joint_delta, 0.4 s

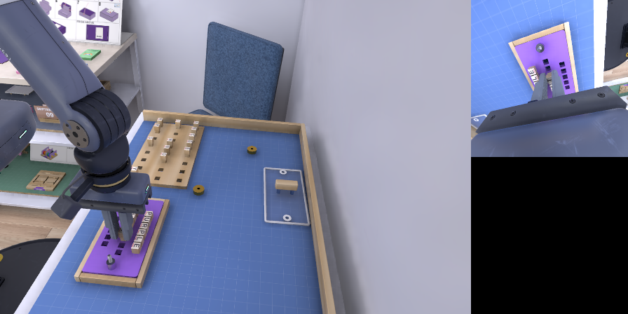R joints 18 48 92 0 40 -109, 482 -138 57, 0 0 -100, -100 0 0, 12. Torso joints 538. Base. Camera 689 -509 518, -4 80 -60, 100 8 5

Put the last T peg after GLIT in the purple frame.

R500513500500487500488 B500500500
